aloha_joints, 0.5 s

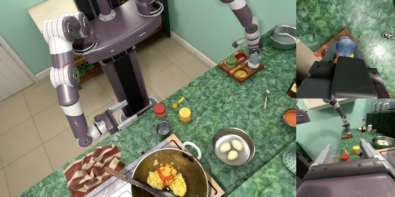R joints 34 61 57 39 -120 -101 -161, 401 -185 237, 4 100 -1, 100 -4 0, 86. L joints 44 71 27 47 1 19 -1, 453 569 84, 19 18 -96, 70 -72 1, 57. Torso joints 904. Base. Camera 974 -307 1050, -56 22 -80, 55 82 -16
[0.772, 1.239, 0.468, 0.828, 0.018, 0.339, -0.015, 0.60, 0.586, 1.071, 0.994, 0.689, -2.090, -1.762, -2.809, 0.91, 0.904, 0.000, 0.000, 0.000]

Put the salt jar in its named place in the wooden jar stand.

[0.772, 1.263, 0.463, 0.813, 0.018, 0.334, -0.015, 0.50, 0.586, 1.071, 0.995, 0.689, -2.091, -1.763, -2.809, 0.91, 0.904, 0.000, 0.000, 0.000]
